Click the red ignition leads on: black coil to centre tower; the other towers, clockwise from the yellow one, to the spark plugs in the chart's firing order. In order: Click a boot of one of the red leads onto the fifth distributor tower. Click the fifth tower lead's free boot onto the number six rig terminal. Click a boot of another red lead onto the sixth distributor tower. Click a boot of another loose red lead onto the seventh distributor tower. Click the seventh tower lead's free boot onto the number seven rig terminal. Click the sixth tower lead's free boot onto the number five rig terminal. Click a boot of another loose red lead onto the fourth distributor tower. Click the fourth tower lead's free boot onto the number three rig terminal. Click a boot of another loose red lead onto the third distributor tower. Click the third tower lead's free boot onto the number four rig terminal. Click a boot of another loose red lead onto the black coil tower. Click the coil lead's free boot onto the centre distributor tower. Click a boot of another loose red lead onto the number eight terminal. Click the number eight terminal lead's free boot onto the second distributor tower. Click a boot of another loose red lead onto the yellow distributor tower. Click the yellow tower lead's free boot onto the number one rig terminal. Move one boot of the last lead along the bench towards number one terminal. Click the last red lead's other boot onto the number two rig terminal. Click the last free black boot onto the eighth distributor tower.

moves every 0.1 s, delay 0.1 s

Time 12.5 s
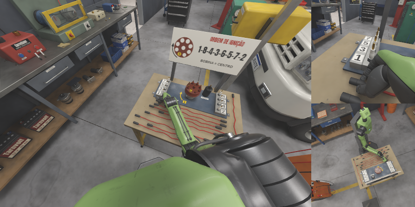C555 R510669375457589518538500593003t515533625i515560626m506542573r490541566e545631273 E482556

Rt502520492i504480491m500500497
Rt502521491i504480491m500500497r500500497
Rt502521492i503480492m500500497r500500497
Rm500500497
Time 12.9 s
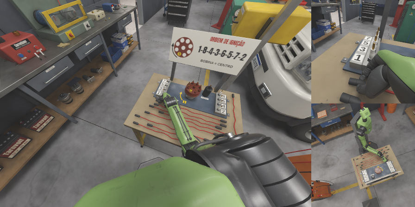C556 R510669375457589518538500593001t516534624i518559625m506542570r490541563e544631273 E482556

Rm500500497r500500497
Rm500500497r500501497
R500499500
R501489500503499500500m500501498r500501497
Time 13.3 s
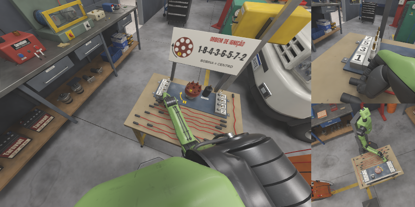C556 R509669375457589517538500593001t515535624i516559625m507543566r490541559e544631273 E482556

R504478500506498499500
R513473500508496494500
R521473501509493489500m500501498r500501499
R527477501508492486500
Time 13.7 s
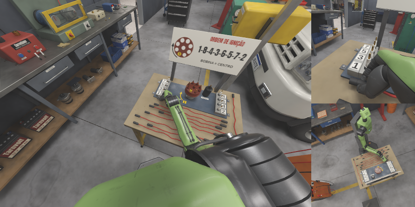C556 R512662375460589522535492593001t515535624i516559625m507544565r490542557e547631271 E482556

R529481501507492484500
R529482501507491483500
R529482501506491482500
R529481501506491481500
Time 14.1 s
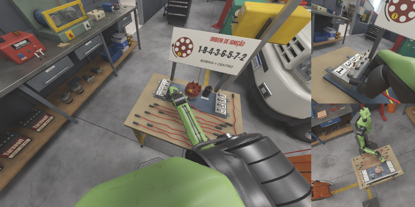C556 R526653375480593529517474595002t515535624i516559625m507545563r490543556e558629271 E482556

R528481501506490480500
R528480500505490479500
R527479500505490478500
R527477500505490478500
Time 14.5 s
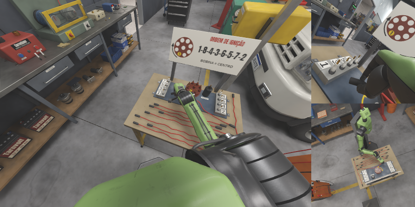C556 R537646376500594535498465594002t515535624i516559625m507545563r490543556e569626271 E482556

R526477500505490477500
R525476501505490476500
R524476502505489475500
R523476504504490475500
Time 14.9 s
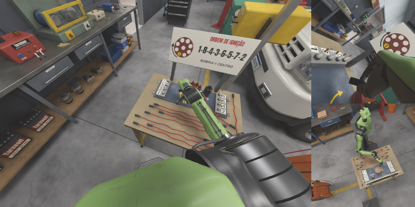C556 R550634376528585544468465588002t515535624i516559625m507545563r490543556e580620272 E482556

R524476506504490474500
R525477510503491473500
R528479515502492473500
R533485524501495474500
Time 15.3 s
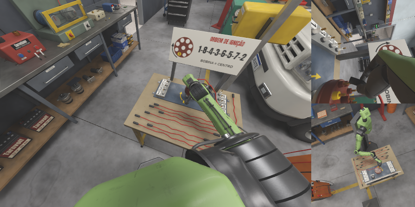C556 R561624380550568553445477580002t516535624i516559625m507544563r490543556e589613275 E482556

R537492531500497476500
R534502530498500482500
R527509524497502489500
R518513514497503496500
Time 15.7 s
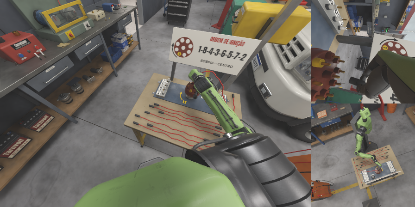C556 R575621390565552555438495578002t516535624i516559625m507544563r490543556e591609281 E482556

R510513507498503500500
R504508503499502501500
hold
hold
